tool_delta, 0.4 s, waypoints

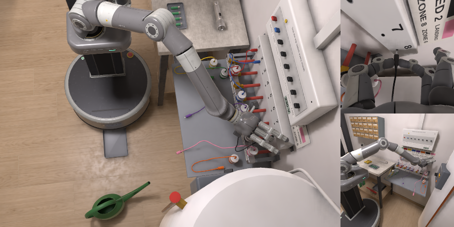R 509 1340 340, 86 30 -40, 7 -86 -50, 8, tips 0 -19 157, 30 100 174, 0 12 160, -30 100 174. Base. Camera 1597, 6 95 31, 100 -6 0

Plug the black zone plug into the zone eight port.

R502502501499500500492t500510495i500495503m500484491r500495502 B500500500
